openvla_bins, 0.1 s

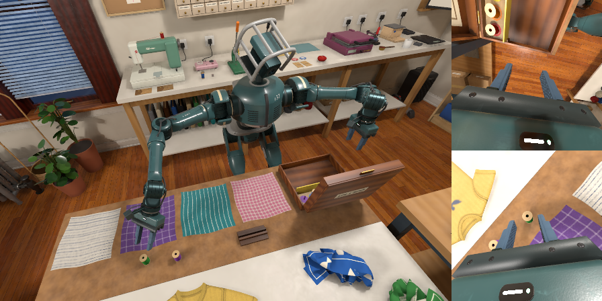R -302 343 778, -22 97 11, -91 -24 34, 46. L 575 -37 946, 6 71 70, -23 -67 71, 59. Base. Camera 864, -6 -72 -69

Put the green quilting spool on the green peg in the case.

128 129 128 128 128 128 106 128 128 128 128 128 128 136 128 128 128
